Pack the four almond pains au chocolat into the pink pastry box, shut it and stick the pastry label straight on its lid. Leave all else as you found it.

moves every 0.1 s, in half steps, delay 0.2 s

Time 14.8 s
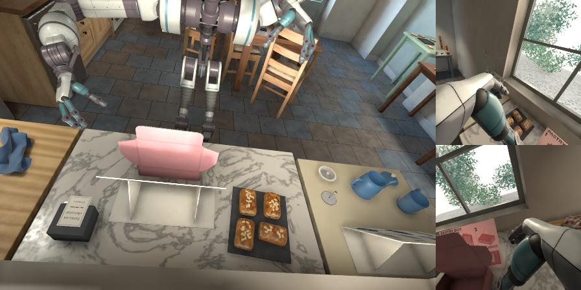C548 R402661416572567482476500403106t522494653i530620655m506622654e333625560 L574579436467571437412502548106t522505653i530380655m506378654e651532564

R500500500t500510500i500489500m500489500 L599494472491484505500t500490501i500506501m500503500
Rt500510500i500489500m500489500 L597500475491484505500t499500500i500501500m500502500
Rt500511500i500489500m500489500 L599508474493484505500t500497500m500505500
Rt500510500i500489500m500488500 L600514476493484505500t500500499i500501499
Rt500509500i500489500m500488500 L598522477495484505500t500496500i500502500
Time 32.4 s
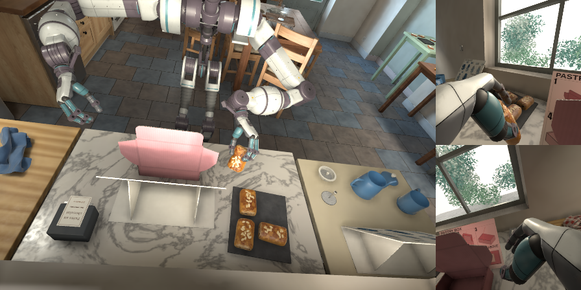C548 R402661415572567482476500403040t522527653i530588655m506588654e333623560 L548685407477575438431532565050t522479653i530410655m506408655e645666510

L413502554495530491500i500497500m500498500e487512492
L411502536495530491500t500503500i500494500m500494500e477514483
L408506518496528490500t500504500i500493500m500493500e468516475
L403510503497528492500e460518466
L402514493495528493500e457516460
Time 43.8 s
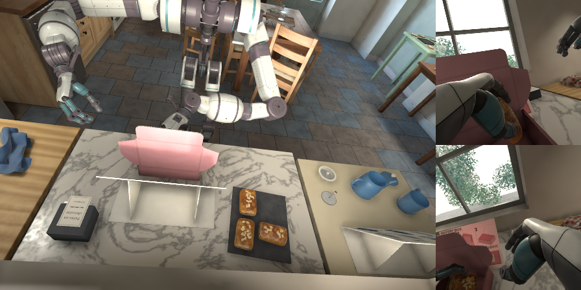C548 R402661415572567482476500403040t521527653i530588655m506588654e333623560 L460697414455576453504554584053t522479654i530407654m506406655e599681483

L486530502498494500500e475522508
L494528501500496500500e489516508
L502524500e499510508
L512520502500502502500e514506512
L521514503499504504500e529502516
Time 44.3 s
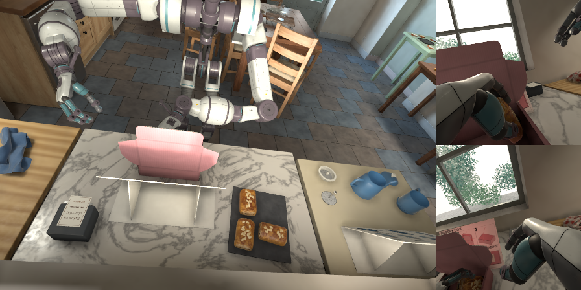C548 R402661415572567482476500403040t522527653i530588655m506588654e333623560 L456705414459576450498554584053t522479654i530407654m506406655e593686485

L529508502499504506500e535498515
L532508497501504506500e537496516
L532510495501504506500e535496517
L529512493499504506500e533496517
L525516494499504506500e531500515
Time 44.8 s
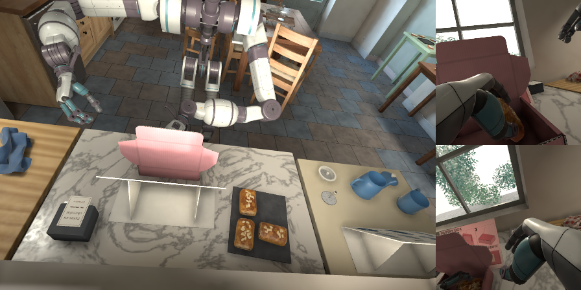C548 R402661416572567482476500403040t522527653i530588655m506588654e333623560 L463708414455574451498554584053t522479654i530407654m506406655e602686489

L525518490501502506500e526500514
L521520489501502504500
L516520485
L508518489t500502500i500497501m500498500
L503514491t500507500i500491501m500492500
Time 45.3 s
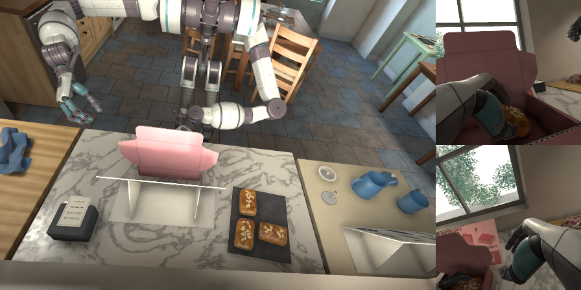C548 R402661416572567482476500403040t521527653i530588655m506588654e333623560 L469713412450572452498554584052t522479654i530407654m506406655e608686493

Lt500511499i500488500m500488499
L500500502
L501496504m500495500
L501496504t500502500i500498500
L499496504
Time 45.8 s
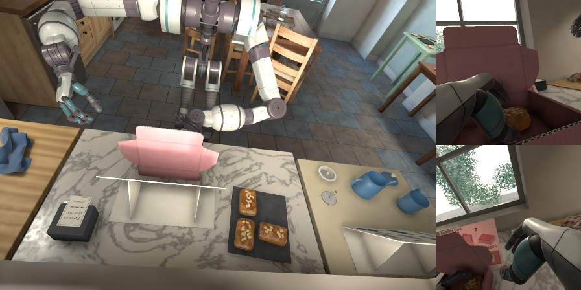C548 R402661415572567482476500403040t521527653i530588655m506588654e333623560 L470715410450572452498555584074t521489653i530395654m506395654e608687493

L499496504
L499496504
hold
hold
hold
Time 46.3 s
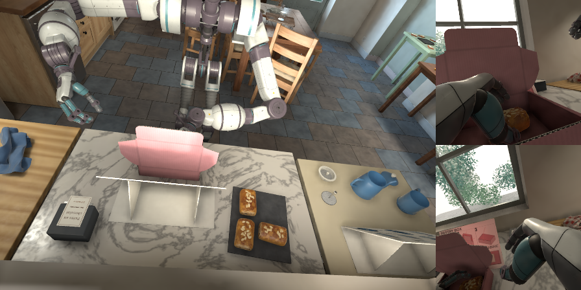C548 R402661415572567482476500403040t521527653i530588655m506588654e333623560 L470714411450572452498555584076t521490653i530394655m506394655e608687493

L506498501502498500500t500496500i500504500m500504500
L515496504502496498500t500492500i500507500m500507500
L525492506503494495500t500489500i500510500m500510500e516488498
L534490509505492493500t500488500i500511500m500511500e522482497
L541490506505492493500t500490500i500511500m500511500e524482500
L543492505505492493500t500491500i500511500m500511500e527484504
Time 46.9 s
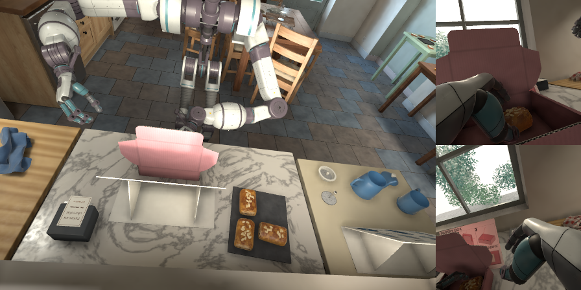C548 R402661416572567482476500403040t521527653i530588655m506588654e333623560 L474712412453574452496553585060t521482653i530402655m506402655e611685493

L545496501505494495500t500491500i500511500m500511500e529484506
L544500497505498495500t500491500i500505500m500506500e533480507
L544506495506500497500t500497500i500505500m500505500e536480509
L543508491506502497500t500497500
L537512490t500500499i500502500
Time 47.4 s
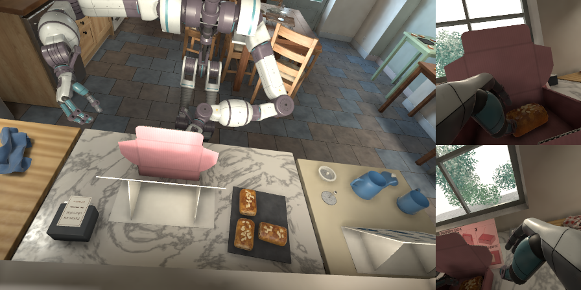C548 R402661416572567482476500403040t521527653i530588655m506588654e333623560 L486712413459578453495549587031t522468653i530416655m506417655e620680495

L528512487504502499500t500495499i500504499m500502499
L516516487504500497500t500498500i500501500m500500499
L504516485i500502500m500501500
L492518489t500496500i500503500m500501500
L485514492502498500500t499500500i500499500m500499500e484502488
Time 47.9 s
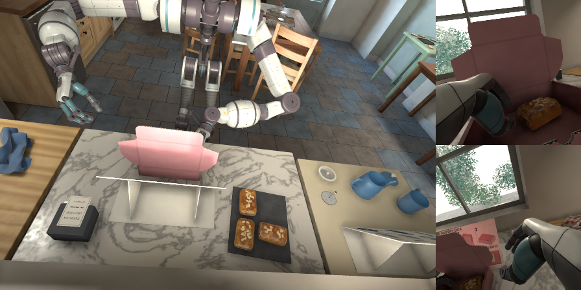C548 R402661416572567482476500403040t522527653i530588655m506588654e333623560 L493715410460581456497546589025t522465653i529420654m506420654e623678497

L481508495t500501500m500499500e479502485
L477502495
L473502496
L475500494
L474500492
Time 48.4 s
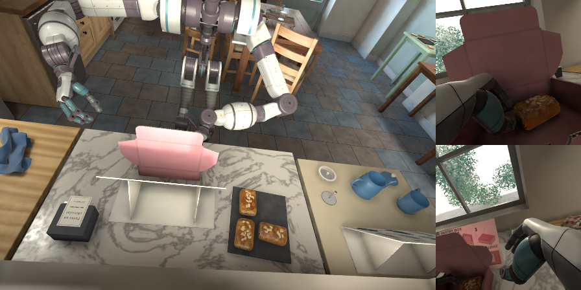C548 R402661415572567482476500403040t521527653i530588655m506588654e333623560 L489718408461581457496545589026t521465653i529419654m506419654e618680494

L474500492
L476500492
L479500493e482500487
L485500494
L490500498
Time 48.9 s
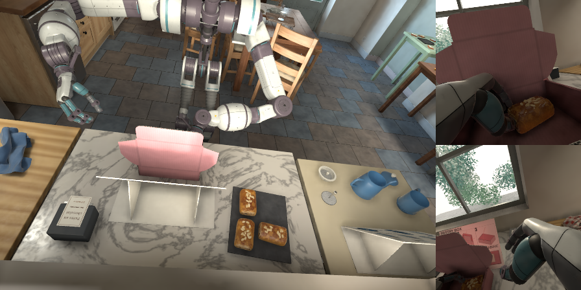C548 R402661416572567482476500403040t521527653i530588655m506588654e333623560 L482718406461581457496545589026t521466653i529419654m506419654e612681491

hold
L498500500
hold
Lt500499501
L500500500
L505496503
L511488504
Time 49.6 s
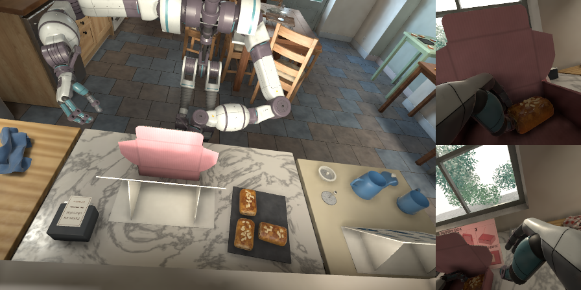C548 R402661415572567482476500403040t521527653i530588655m506588654e333623560 L480718406461581457496545589026t521465654i529419654m506419654e611681490

L522474509
L530460513t500500499
L535440519e542466499
L536424521e544456495
L542420522502498500500e545458501
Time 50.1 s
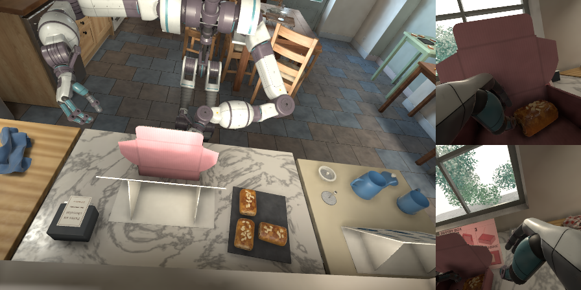C548 R402661415572567482476500403040t521527653i530588655m506588654e333623560 L486709409461581457496545589025t521465653i529419654m506419654e618677491

L548426523502492502500t500502500i500498500m500498500e542466508
L558440523505486503500t500506500i500495500m500495500e539474514
L568454522507478505500t500509500i500491500m500491500e538484520
L578468520507472507500t500511500i500489500m500489500e535492527
L582476520507468507500t500511500i500489500m500489500e533494529
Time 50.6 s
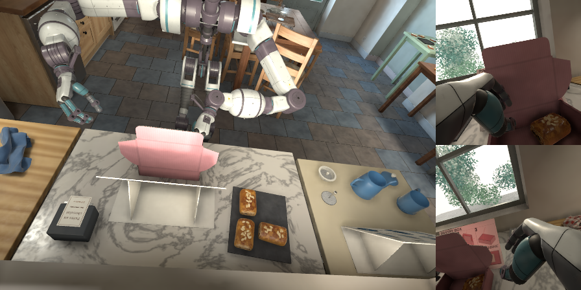C548 R402661415572567482476500403040t522527653i530588655m506588654e333623560 L501691415463581455486543589035t521470653i530414654m506414654e629669494

L584478519509466507500t500512500i500489500m500489500e531494528
L584480519509466507500t500512500i500489500m500489500e528494526
L583484511509466507500t500512500i500489500m500489500e524494523
L581486500509466507500t500512500i500489500m500489500e519494517
L576492484509464507500i500492500m500492500e511494508
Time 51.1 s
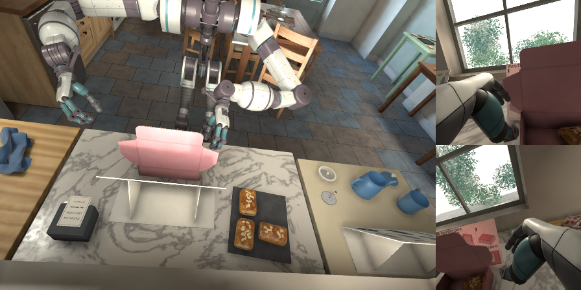C548 R402661416572567482476500403040t521527653i530588655m506588654e333623560 L524685419470582452457534584070t521487653i530397655m506397654e638667502

L574498468509464507500e504496501
L570500453509466507500e497498494
L568504443509466509500e492500489
L567504437507464509500e487502484
L565506437507464507500e483502482
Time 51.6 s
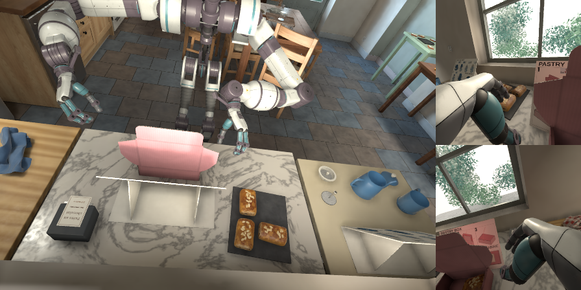C548 R402661416572567482476500403040t521527653i530588655m506588654e333623560 L544685410479585451430522568086t521495653i530389655m506389654e640666503

L561510438507466507500e479504479
L557516434509466507500e474506474
L548526432509466507500e463512469
L540530429507466507500e456514464
Re500510502 L533538428507466507500e449516461
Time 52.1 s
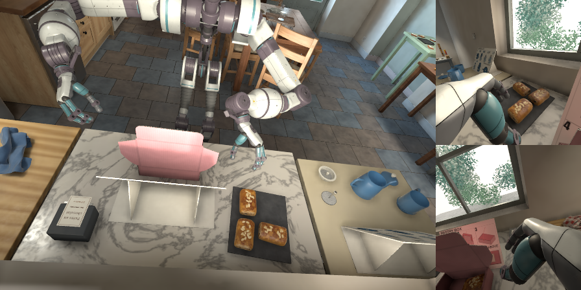C548 R402661416572567482476500403040t521527653i530588655m506588654e333623560 L560689393487587453411511544086t521495653i530389655m506389654e634667497

L529542429507466507500e443516458
L527542427507466507500e439512459
L524540433507470507500e441508461
L518530449505478503500
L513520468502484502500
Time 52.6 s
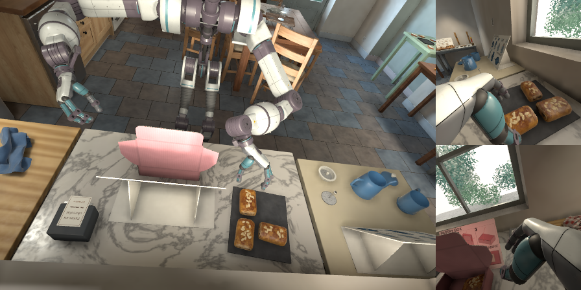C548 R402661415572567482476500403040t522527653i530588655m506588654e333624560 L568700374494590457401501516086t521495653i530389655m506389654e619670487

L506510485
hold
hold
hold
L500508498502500500500
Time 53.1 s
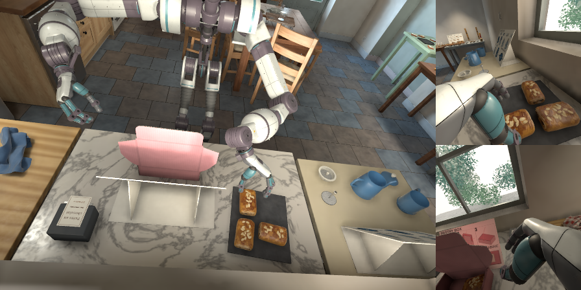C548 R402661416572567482476500403040t521527653i530588655m506588654e333624560 L570703370496591458400500509086t521495653i530389655m506389654e615671484

L499516496504500499500
L497530494506498499500
L495540495510498498500
L495546495510498500500
L497546494506498501500e485506496
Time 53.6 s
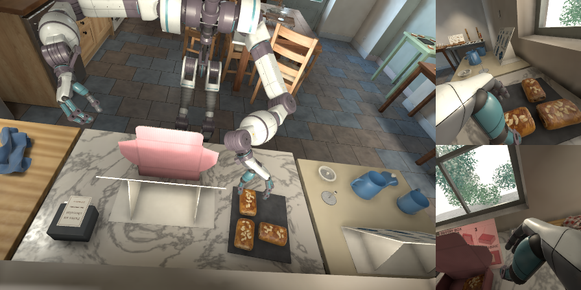C548 R402661416572567482476500403040t522527653i530588655m506588654e333624560 L570709369497593463400500508086t521495653i530389655m506389654e611672483

L499546496e492506499
L500540498
L500530500
L500516498
L500506500
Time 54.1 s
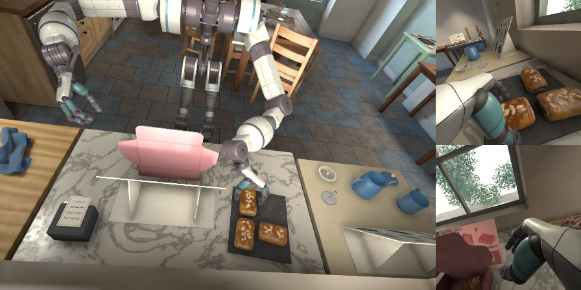C548 R402661415572567482476500403040t522527653i530588655m506588654e333624560 L569720368497594466400500507086t521495653i530389655m506389654e609675483

hold
L500500500
Lt500497500i500502500m500502500
Lt500494500i500505500m500505500
Lt500491500i500509500m500509500
Lt500489500i500510500m500511500
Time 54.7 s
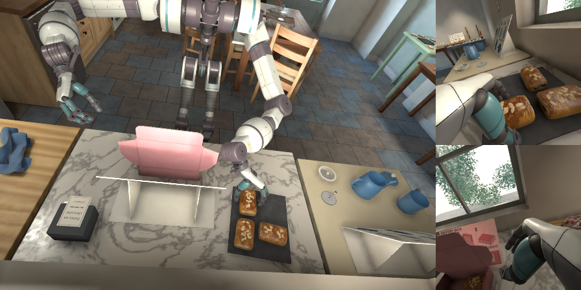C548 R402661416572567482476500403040t521527653i530588655m506588654e333624560 L569721368497594465400500507082t521493653i530391655m506391654e608675483

Lt500497500i500501500m500501500
Lt500494500i500503500m500501500
Lt501490500i500506500m500502500
hold
Lt500491499i500506499m500505499
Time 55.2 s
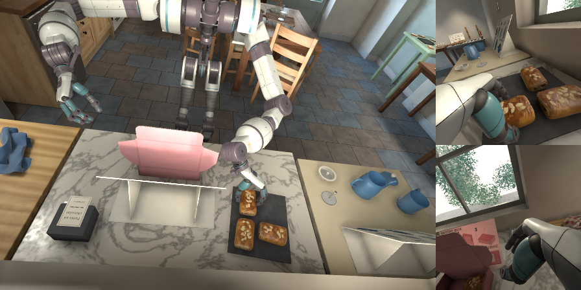C548 R402661415572567482476500403040t521527653i530588655m506588654e333624560 L569721368497594465400500507065t521483653i530399655m506397655e608675483

Lt500493499i500506499m500505499
Lt500495499
Lt500498500i500503500
Lt500499500m500503500
L500498500t500501500i500501500
L500490500
L500478500
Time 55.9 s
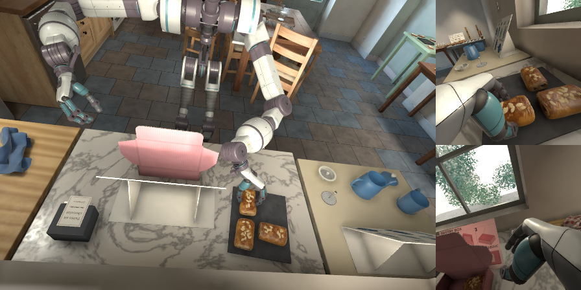C548 R402661415572567482476500403040t521527653i530588655m506588654e333624560 L569721368497594465400500507053t522478653i529405654m506403654e608675483

L500456500t500499500
L498440502i500500501
L496434511500504498500t500499500e517476493
L493436521499510496500e528478500
L489440534495516495500e539486514
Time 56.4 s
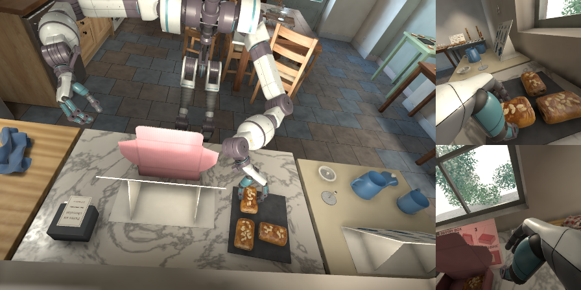C548 R402661415572567482476500403040t522527653i530588655m506588654e333624560 L569710368497594465400500507055t521480653i529404655m506404654e611672482

L485450549493520495500e546492525
L481456560491526493500e554492534
L478458566491530493500t500499500e559492539
L476460568491530493500e557490540
L474464569491532493500e553488538
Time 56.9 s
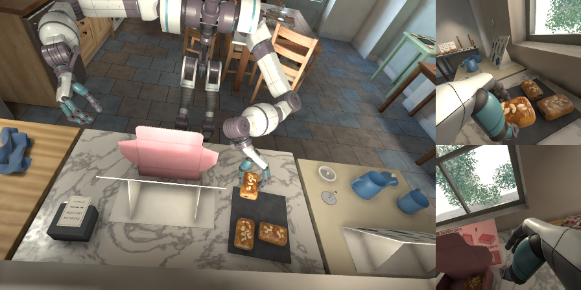C548 R402661415572567482476500403040t521527653i530588655m506588654e333624560 L565696380496591460404507526056t521480653i529404655m506404654e624669489

L468470566491532493500e546488537
L461474563491532491500e539490532
L453482560489530492500e530492526
L449490561491530493500
L444492557491532493500
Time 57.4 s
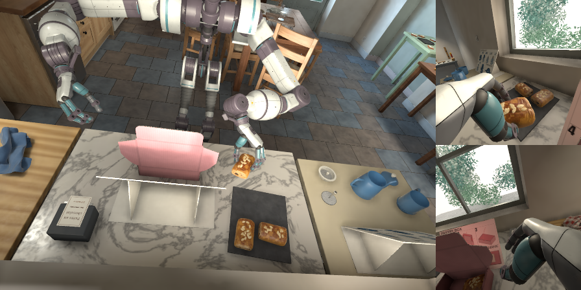C548 R402661416572567482476500403040t521527653i530588655m506588654e333624560 L556686398490588453416518551056t521480653i529404655m506404654e635666498

L442496556491532493500
L440498556489532494500e513500516
L439498552489532494500e512498512
L438500544489530494500e505502507
L435504535491530493500e498504502
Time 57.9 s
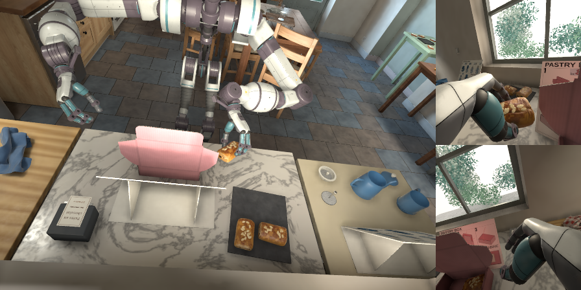C548 R402661415572567482476500403040t521527653i530588655m506588654e333624560 L540684413482583448435530570056t521480653i529404655m506404654e639666502

L430510521491532493500e493506497
L430516507489532494500e489506494
L428520493489532494500e484508488
L427520483489532494500e479506483
L424522481491532493500e477506481
